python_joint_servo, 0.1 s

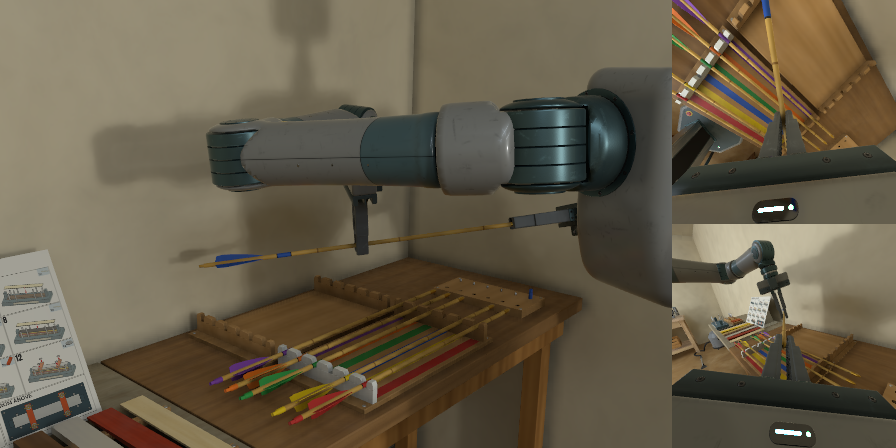R joints 13 22 -2 117 95 -72 -31, 541 -94 250, 24 96 -10, 92 -26 -29, 9. L joints 83 47 -82 107 82 -83 -44, 623 227 209, 15 -13 -98, 96 -22 17, 7. Torso joints 824. Base. Camera -620 803 581, 90 -38 -23, -39 -92 0
right.servo_j([0.232, 0.381, -0.029, 2.040, 1.656, -1.254, -0.537])
right.gripper.move(0.009)
left.servo_j([1.449, 0.826, -1.438, 1.875, 1.439, -1.449, -0.765])
left.gripper.move(0.007)
torso.move(0.824)
base.move(0.000, 0.000, 0.000)

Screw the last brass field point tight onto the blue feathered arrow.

right.servo_j([0.234, 0.408, -0.054, 2.041, 1.669, -1.220, 0.123])
right.gripper.move(0.000)
left.servo_j([1.403, 0.904, -1.422, 2.020, 1.265, -1.326, -0.676])
left.gripper.move(0.000)
